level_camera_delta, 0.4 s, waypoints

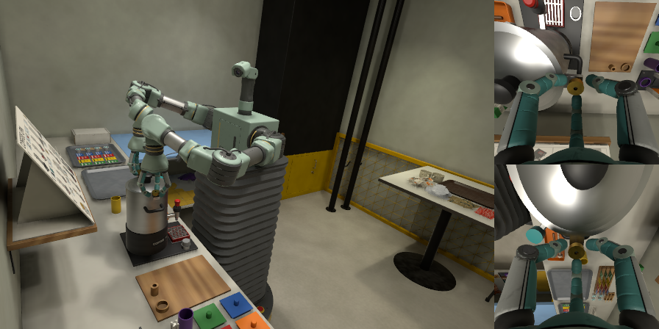R -379 511 1150, -1 100 -2, -99 -1 -11, 34, tips 0 -25 146, 22 13 146, -22 13 147. L -269 512 982, 3 100 2, 92 -2 -39, 34, tips 0 25 146, 22 -13 146, -22 -13 146. Base. Camera 1573, 4 35 94, 99 -12 0

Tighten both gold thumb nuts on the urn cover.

R500500500500496500495t500504500i497498500m504498500 L500500500500495500496t500497500i497502500m503502500 B500500500
